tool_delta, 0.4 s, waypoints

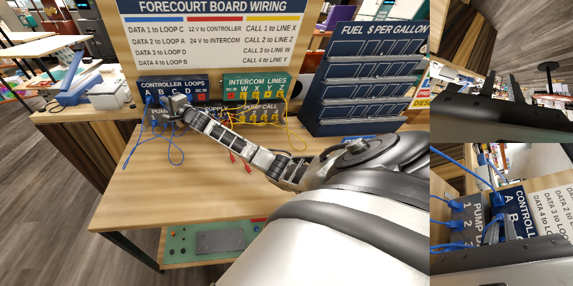R -198 297 557, -74 0 68, 0 -100 0, 13. L -513 229 17, -41 76 50, -77 0 -64, 27. Base. Head -40 43. Camera 472, 0 68 73, 100 0 0

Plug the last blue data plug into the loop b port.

R504499497500499500494 L500499501 B499500500 E500500
